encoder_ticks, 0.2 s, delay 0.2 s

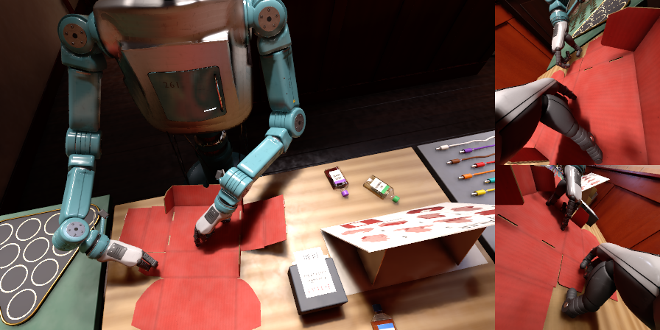R joints 37 20 -18 66 67 -68 -69, 547 -183 8, 6 14 -99, 39 91 15, 30, tips 16 16 107, 16 78 107, 6 44 75. L joints 30 13 -41 92 33 -60 -14, 473 18 12, 3 -3 -100, -60 80 -4, 75, tips 15 18 119, 15 -101 125, 6 -44 74. Torso joints 277. Base. Camera 785 152 808, -57 0 -82, 8 100 -6
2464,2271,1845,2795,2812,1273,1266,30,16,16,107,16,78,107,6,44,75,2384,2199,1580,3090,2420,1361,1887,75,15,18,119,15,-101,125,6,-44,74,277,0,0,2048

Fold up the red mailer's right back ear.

2462,2264,1854,2771,2829,1285,1233,30,15,16,107,16,78,107,6,44,75,2387,2194,1572,3062,2415,1356,1883,60,14,16,120,17,-90,127,6,-44,73,277,0,0,2048
